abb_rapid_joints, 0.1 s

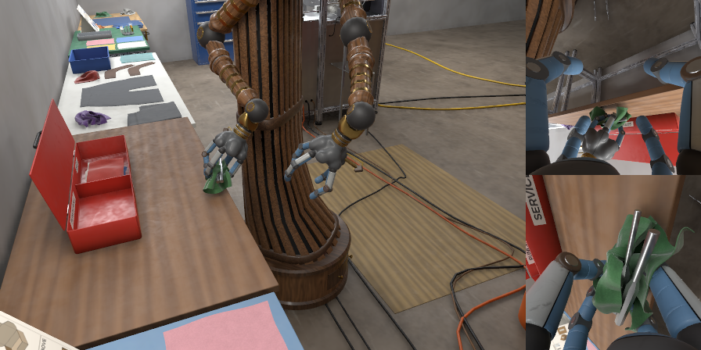R joints 10 -57 24 121 -19 -80 -23, -89 -544 898, -44 -48 -76, 89 -8 -46, 8, tips 0 -16 174, 10 1 172, 1 12 173, -13 -2 174. L joints -56 51 -38 27 65 -79 -149, 241 -475 932, -56 -12 -82, 71 -57 -40, 119, tips 0 70 179, 70 0 179, 0 -69 179, -69 0 179. Torso joints 601. Base. Camera 654 -1505 1599, -42 75 -51, 88 47 -3
T_ROB_R: MoveAbsJ [9.6,-57.0,24.1,121.3,-19.0,-80.0,-22.5], vmax, fine, tool0;
T_ROB_R: g_MoveTo 7.8;
T_ROB_R: Set_thumb [0.0,-15.6,174.5];
T_ROB_R: Set_index [9.9,1.0,171.8];
T_ROB_R: Set_middle [0.7,11.8,172.6];
T_ROB_R: Set_ring [-12.9,-1.9,173.8];
T_ROB_L: MoveAbsJ [-55.9,50.7,-38.2,26.7,65.4,-78.9,-149.4], vmax, fine, tool0;
T_ROB_L: g_MoveTo 119.4;
T_ROB_L: Set_thumb [0.0,69.6,178.7];
T_ROB_L: Set_index [69.6,0.1,178.5];
T_ROB_L: Set_middle [0.0,-69.4,178.6];
T_ROB_L: Set_ring [-69.3,0.0,178.6];
Set_torso [601.0];
Set_base [0.0,0.0,0.0];

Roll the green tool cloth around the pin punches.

T_ROB_R: MoveAbsJ [9.2,-57.6,25.6,120.8,-17.7,-78.8,-23.1], vmax, fine, tool0;
T_ROB_R: g_MoveTo 0.0;
T_ROB_R: Set_thumb [0.0,-4.7,167.7];
T_ROB_R: Set_index [-3.3,0.3,162.5];
T_ROB_R: Set_middle [-0.3,-3.2,163.1];
T_ROB_R: Set_ring [4.3,0.4,162.3];
T_ROB_L: MoveAbsJ [-55.9,50.7,-38.2,26.7,65.3,-78.9,-149.4], vmax, fine, tool0;
T_ROB_L: g_MoveTo 119.5;
T_ROB_L: Set_thumb [0.0,69.2,178.8];
T_ROB_L: Set_index [69.2,0.1,178.6];
T_ROB_L: Set_middle [0.0,-69.8,178.6];
T_ROB_L: Set_ring [-68.9,0.0,178.6];
Set_base [-0.1,-0.1,0.0];
